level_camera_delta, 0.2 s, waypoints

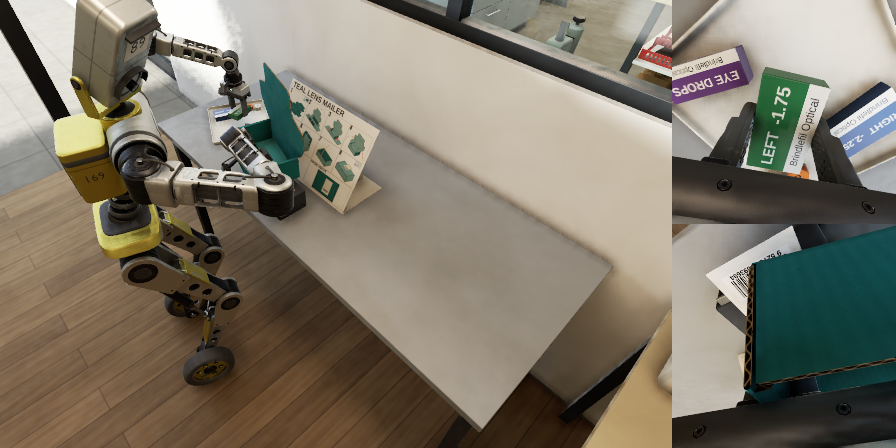R -193 884 984, 41 89 21, -45 0 89, 9. L -384 943 1460, 0 100 0, -85 0 53, 49. Base. Camera 1791, 0 74 67, 100 0 0

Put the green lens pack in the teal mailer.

R500500500500500500491 L508455471500508500497 B500500500
